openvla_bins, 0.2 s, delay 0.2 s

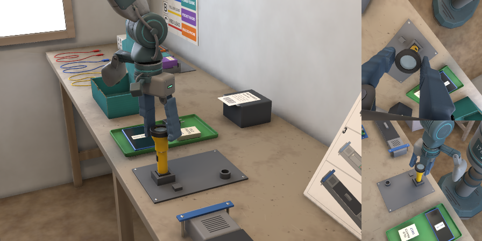R -69 25 1076, 2 91 40, -81 -22 55, 59. Camera 590, -2 -91 -41

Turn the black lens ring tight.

128 132 120 127 50 93 166
